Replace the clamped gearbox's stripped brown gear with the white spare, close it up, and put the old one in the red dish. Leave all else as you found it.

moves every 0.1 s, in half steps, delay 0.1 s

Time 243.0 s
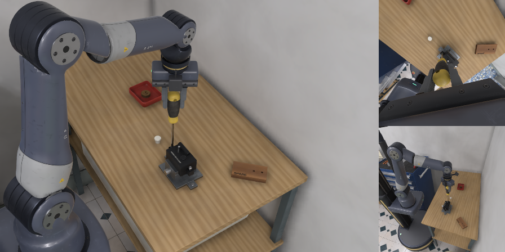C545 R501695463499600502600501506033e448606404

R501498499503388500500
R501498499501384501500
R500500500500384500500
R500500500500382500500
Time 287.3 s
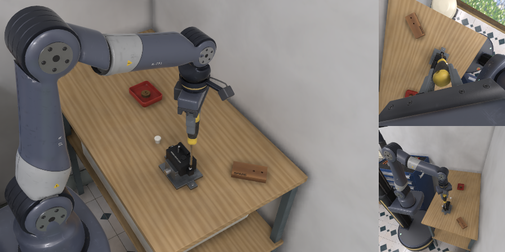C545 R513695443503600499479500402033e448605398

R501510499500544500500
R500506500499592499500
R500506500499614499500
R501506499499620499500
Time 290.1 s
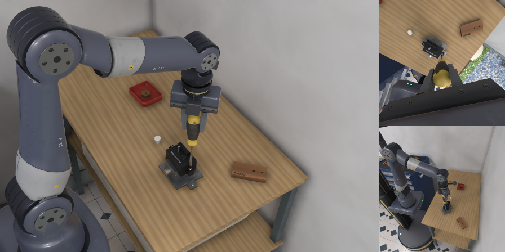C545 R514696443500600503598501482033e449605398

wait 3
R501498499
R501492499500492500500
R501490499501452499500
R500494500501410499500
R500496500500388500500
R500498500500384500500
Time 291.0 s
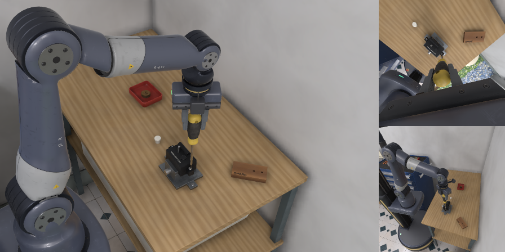C545 R514695443499600503599500516033e449605398

R499500499500384500500
R499500499501382501500
R500500500501382501500
R501500499503382500500
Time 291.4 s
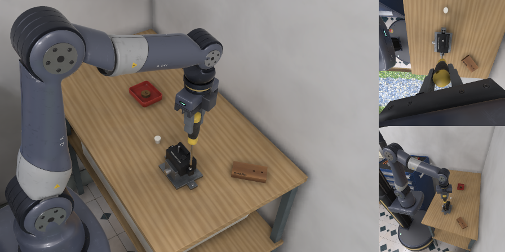C545 R514695443497600501552501586033e450605399

R500498500501384499500
R499498499501384499500
R499498499500382500500
R499500499500384500500
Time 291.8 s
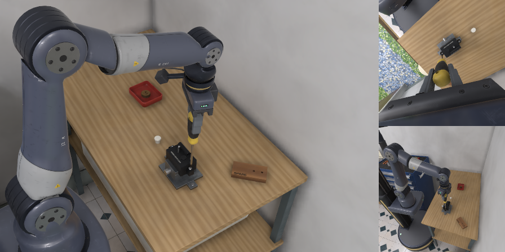C545 R514695443497600499467500594033e451606399

R500500500500384500500
R499498499500382500500
R499498499503384500500
R499500499503382500500
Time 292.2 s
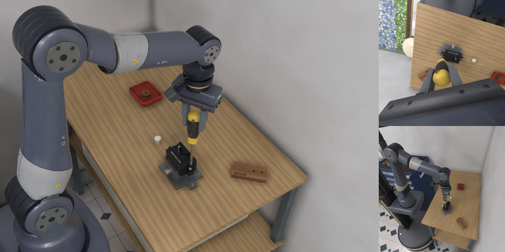C545 R514695443499600497407500536033e450605400

R500500497501384499500
R499498499500384500500
R499498499500384500500
R500498497501382499500
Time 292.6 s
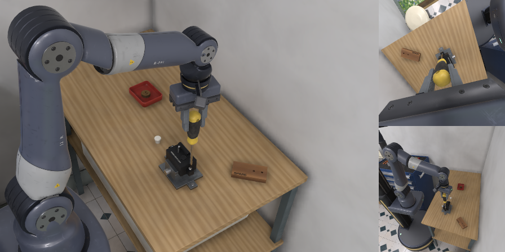C545 R513695443502600497413500452033e449605399

R500498497501384499500
R500500497500392500500
R500508500500432500500
R500514500500484500500
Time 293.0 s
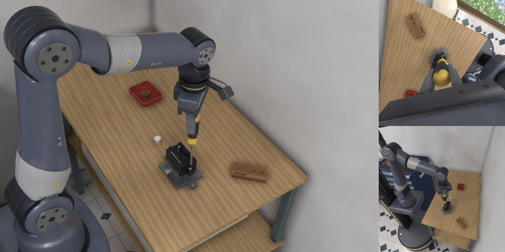C545 R513696443503600499486500401033e448605398

R500510497500544500500
R501506499500592500500
R501506499499614499500
R500506500499620499500
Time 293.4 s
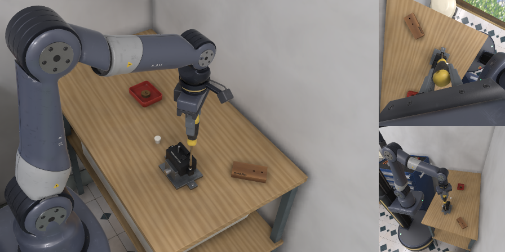C545 R513696443503600499457500410033e449605398

R501506499499618499500
R501506499499620499500
R503506500499620499500
R501506499499618499500
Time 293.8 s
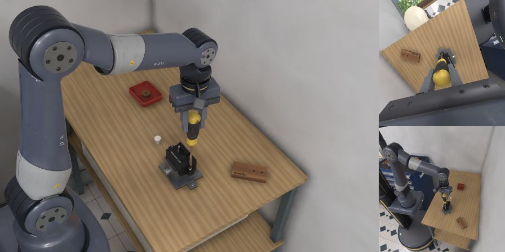C545 R513697443501600497401500485033e450605399

R501506499500620500500
R501506499500620500500
R501506499499622499500
R501506499499618499500
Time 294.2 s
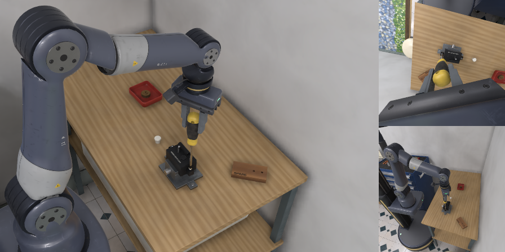C545 R514697443498600498418500558033e451606400

R503506497500620500500
R503506497500620500500
R501506499499620499500
R501506499499620499500
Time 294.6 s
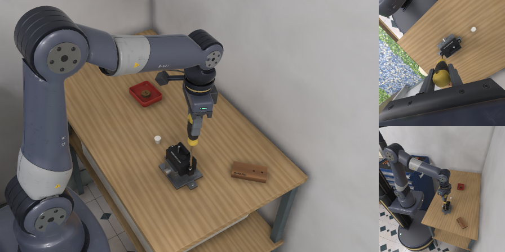C545 R514697443497600500491500600033e451606399

R501506499499620499500
R501506499499624499500
R500506497499624499500
R500506497499622499500
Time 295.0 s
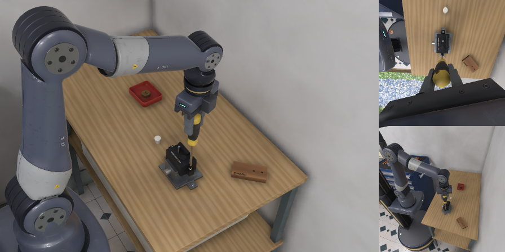C545 R514697443497600502570501572033e451605399

R500506497499624499500
R501506499499616499500
R501506499500578500500
hold
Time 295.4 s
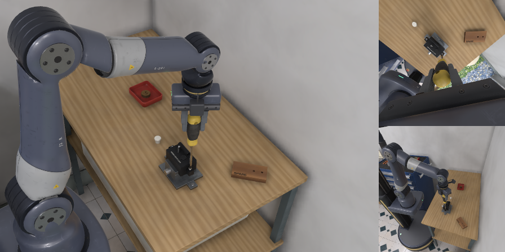C545 R513697443500600503600501491033e449605398

hold
hold
R500492497499510499500
R499478501
